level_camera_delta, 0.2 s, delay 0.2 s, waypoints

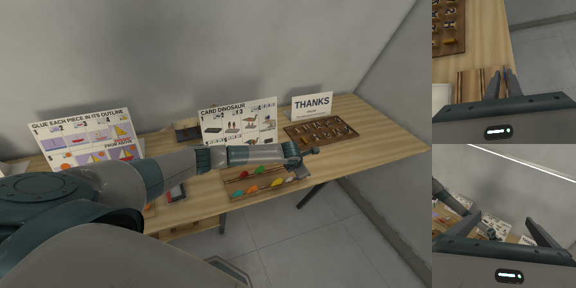R 475 131 60, -53 7 84, 82 -21 54, 128. L 406 708 419, 54 83 16, 27 1 -96, 22. Base. Head 27 49. Camera 776, 0 76 65, 100 0 0

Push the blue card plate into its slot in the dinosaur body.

R499500500500500500500 L500502500500500500478 B500500500 E498497
